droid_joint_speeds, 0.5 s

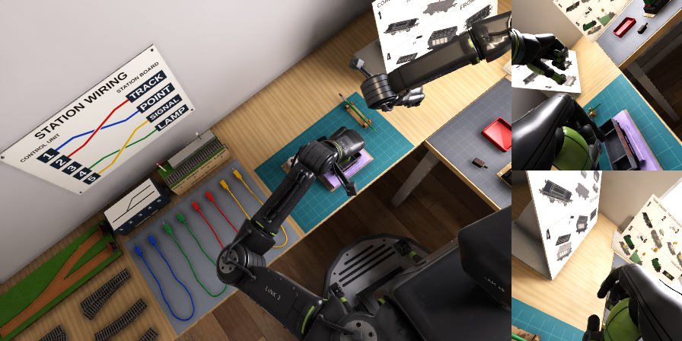R joints 107 27 -126 102 -95 97 -20, 457 -235 895, 1 -4 -100, 2 -100 4, 14, tips 17 26 106, 17 68 108, 6 43 74, -10 40 66, -22 39 59. L joints 57 27 -71 107 66 -60 -14, 414 -43 866, 12 -6 -99, -10 99 -7, 0, tips 21 -45 81, 17 -48 124, 6 -44 74, -10 -40 66, -22 -39 60. Torso joints 401. Base. Camera 151 237 1825, 36 -4 -93, -51 -84 -16

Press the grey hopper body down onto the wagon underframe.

[0.00, 0.00, 0.00, 0.00, 0.00, 0.00, 0.00, 0.85, 0.000, 0.000, 0.000, 0.000, 0.000, 0.000, 0.000, 0.000, 0.000, 0.000, 0.000, 0.000, 0.000, 0.000, 0.000, -0.18, 0.09, 0.11, -0.17, 0.43, 0.27, -0.45, 1.00, 0.000, 0.000, 0.000, 0.000, 0.002, -0.001, 0.000, 0.000, 0.000, 0.000, 0.000, 0.000, 0.000, 0.000, 0.000, 0.000, 0.000, 0.000, 0.000]
